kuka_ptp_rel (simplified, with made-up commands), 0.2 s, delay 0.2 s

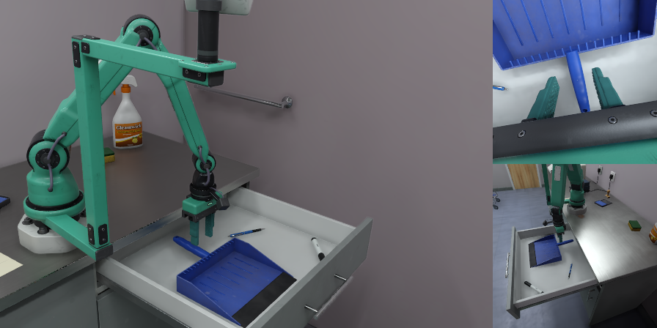R joints 33 34 126 20 51, 298 -196 98, 0 0 -100, -100 -9 0, 48. Camera -476 -976 758, 71 59 -38, 65 -76 5

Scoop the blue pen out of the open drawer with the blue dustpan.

PTP_REL {A1 -0.01, A2 1.06, A3 -0.15, A4 -0.91, A5 0.01}
